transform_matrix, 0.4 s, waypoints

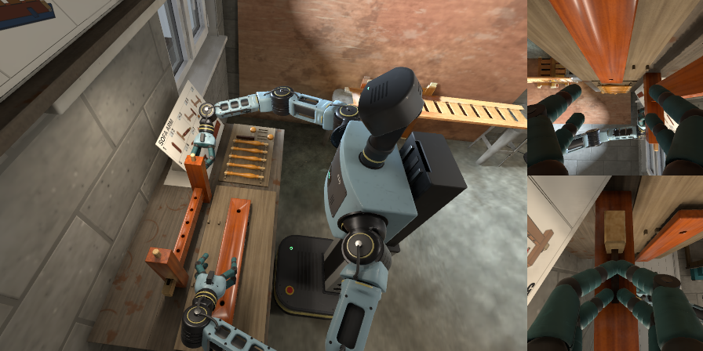R 593 -131 953, -2 84 -54, -100 -2 1, 0, tips 18 -3 130, 19 7 131, -19 9 130, -19 -9 130. L 448 234 939, -1 -83 -56, 100 -2 0, 72, tips 19 44 131, 19 -44 131, -19 -44 131, -19 44 131. Base. Camera 323 477 1742, 2 -60 -80, -99 -11 5
right matrix: -0.001 -1.000 -0.021 0.593 -0.537 -0.017 0.843 -0.131 -0.844 0.012 -0.537 0.953; gripper: 0.000; thumb: 0.018 -0.003 0.130; index: 0.019 0.007 0.131; middle: -0.019 0.009 0.130; ring: -0.019 -0.009 0.130
left matrix: 0.013 1.000 -0.014 0.448 0.558 -0.019 -0.829 0.234 -0.829 0.003 -0.559 0.939; gripper: 0.072; thumb: 0.019 0.044 0.131; index: 0.019 -0.044 0.131; middle: -0.019 -0.044 0.131; ring: -0.019 0.044 0.131
base: 0.000 0.000 0.000

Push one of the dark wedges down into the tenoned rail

right matrix: -0.004 -1.000 -0.025 0.593 -0.628 -0.017 0.778 -0.132 -0.778 0.019 -0.628 0.950; thumb: 0.018 0.016 0.119; index: 0.019 -0.022 0.112; middle: -0.019 -0.019 0.113; ring: -0.019 0.019 0.113
left matrix: 0.013 1.000 -0.014 0.448 0.558 -0.019 -0.830 0.234 -0.830 0.003 -0.558 0.939; middle: -0.019 -0.045 0.131; ring: -0.019 0.045 0.131
